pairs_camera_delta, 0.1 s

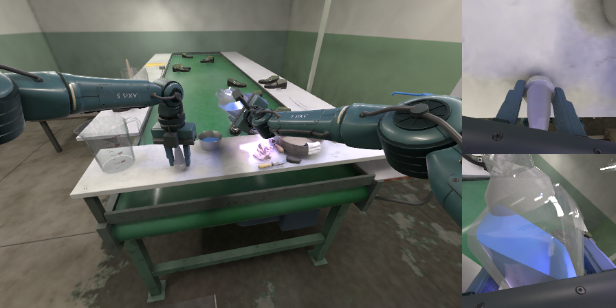R 29 -162 681, -30 -41 86, 57 -80 -18, 82. L -155 23 593, 0 82 57, 100 2 -4, 38. Camera 375, 0 -83 -56

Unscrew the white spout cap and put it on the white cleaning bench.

R: position x=+0 y=-1 z=-1 rotation rx=+0.3 ry=+0.1 rz=-0.1 grip=-6 | L: position x=+0 y=-1 z=-1 rotation rx=+0.0 ry=-0.1 rz=+0.0 grip=-6
